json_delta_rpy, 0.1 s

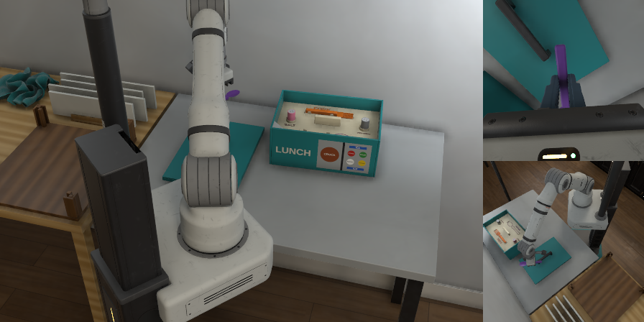R 383 523 141, -1 0 -100, -18 98 0, 13. Base. Camera -426 -898 1177, 42 67 -62, 84 -54 -1

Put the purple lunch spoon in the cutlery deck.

{"arm": {"position": {"x": 16.2, "y": -24.2, "z": 8.4}, "rotation": {"roll": 0.0, "pitch": 0.1, "yaw": -5.7}, "grip": 0.06}}
